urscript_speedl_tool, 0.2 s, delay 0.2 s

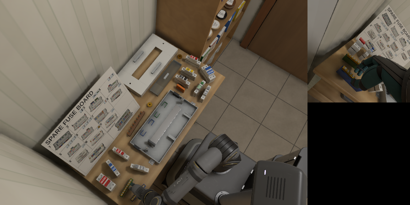R -37 1246 68, 0 100 0, -75 0 66, 17, tips 13 25 103, 20 55 105, 5 55 105. Base. Camera 1290, 2 93 37, 100 -3 0

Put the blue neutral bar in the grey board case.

speedl(in_tool([0.001, -0.003, 0.002, 0.00, 0.00, 0.00]), a=5)
rq_move(189)
set_thumb([-0.004, -0.015, 0.006])
set_index([0.002, 0.006, 0.004])
set_middle([0.000, 0.000, 0.000])
set_base([0.000, 0.000, 0.00])
